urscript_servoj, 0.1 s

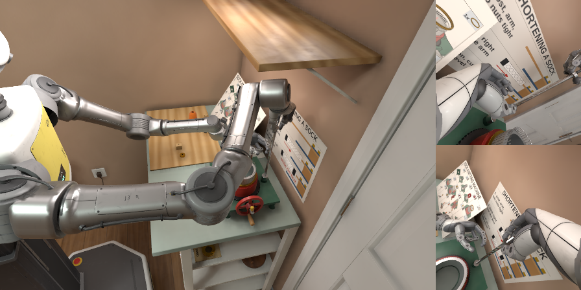R joints 82 35 -56 74 69 -66 23, 827 -54 350, 6 3 -100, 84 54 7, 11, tips 16 37 133, 26 65 135, 6 63 134, -11 43 68. L joints 44 18 -23 67 96 -26 31, 825 1 188, 7 -100 0, -100 -7 5, 30, tips 15 -28 134, 26 -74 136, 7 -74 135, -11 -43 71. Torso joints 735. Base. Camera 345 -651 898, 30 69 -66, 93 -37 4
servoj([1.4339, 0.6152, -0.9801, 1.2982, 1.1958, -1.1468, 0.3967]) # right
rq_move(228) # right
set_thumb([0.016, 0.037, 0.133]) # right
set_index([0.026, 0.065, 0.135]) # right
set_middle([0.006, 0.063, 0.134]) # right
set_ring([-0.011, 0.043, 0.068]) # right
servoj([0.7678, 0.3126, -0.4046, 1.1739, 1.6821, -0.4554, 0.5452]) # left
rq_move(182) # left
set_thumb([0.015, -0.028, 0.134]) # left
set_index([0.026, -0.074, 0.136]) # left
set_middle([0.007, -0.074, 0.135]) # left
set_ring([-0.011, -0.043, 0.071]) # left
set_torso([0.735])
set_base([0.000, 0.000, 0.0000])

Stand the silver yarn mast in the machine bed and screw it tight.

servoj([1.4555, 0.5654, -1.0571, 1.3442, 0.9093, -1.3361, 0.9755]) # right
rq_move(255) # right
set_thumb([0.018, 0.057, 0.126]) # right
set_index([0.024, 0.055, 0.131]) # right
set_middle([0.006, 0.055, 0.130]) # right
set_ring([-0.011, 0.043, 0.065]) # right
servoj([0.7685, 0.3115, -0.4024, 1.1704, 1.6847, -0.4574, 0.5409]) # left
set_middle([0.007, -0.074, 0.136]) # left
set_ring([-0.011, -0.044, 0.071]) # left
